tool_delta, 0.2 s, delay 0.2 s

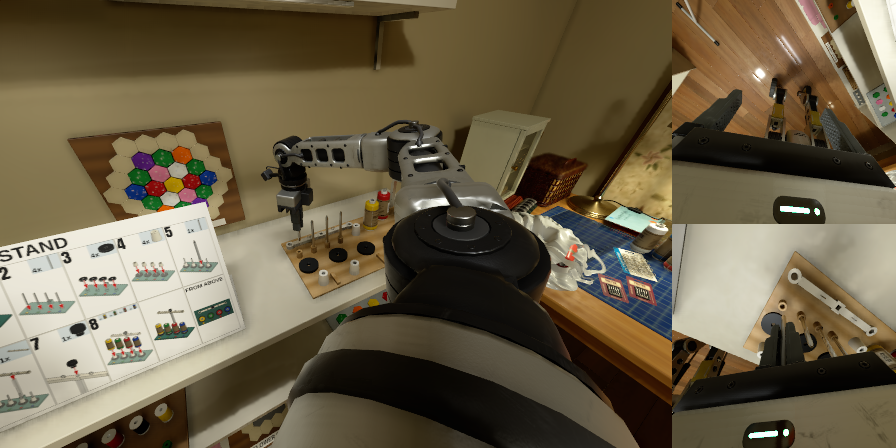R -106 410 571, 0 100 1, 27 -1 96, 7. L -334 231 -101, 0 100 0, 41 0 91, 110. Base. Head -66 35. Camera 539, 0 58 81, 100 0 0

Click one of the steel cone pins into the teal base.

R469508432500500500493 L500500500 B500500500 E501500
